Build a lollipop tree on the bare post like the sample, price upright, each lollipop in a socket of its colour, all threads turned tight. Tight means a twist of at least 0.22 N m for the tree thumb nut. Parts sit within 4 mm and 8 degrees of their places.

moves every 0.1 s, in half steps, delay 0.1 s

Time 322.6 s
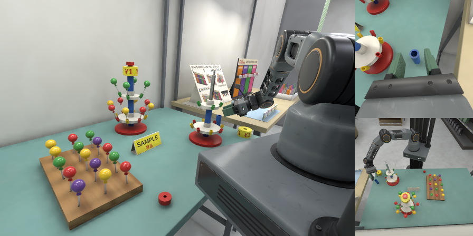C520 R566570476415547524527500596046e592492402

R471538508
R469540508
R475534507
R485524504
R492512502
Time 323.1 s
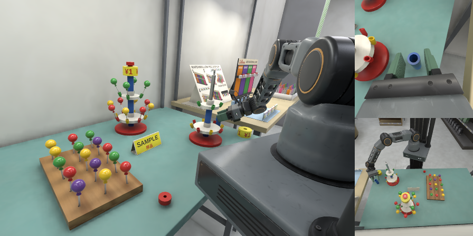C520 R560579477415547524527500596046e589499404

hold
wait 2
R500500500500500500460
R500500500500500500460
R500500500500500500460
hold
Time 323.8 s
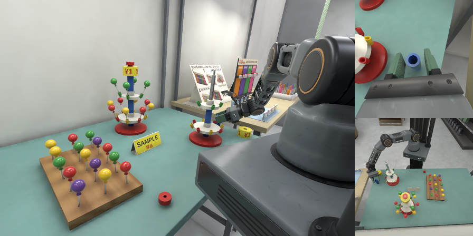C520 R559580477415547524527500596039e588500404

R500500500500500500461
hold
hold
hold
R500490500
R499472498
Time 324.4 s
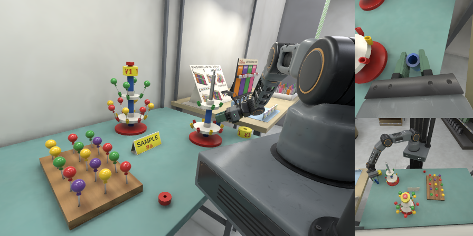C520 R559580477415547524527500596025e588500404

R496448491
R489426476498500499500
R483414461496500499500
R484408448
R488408439
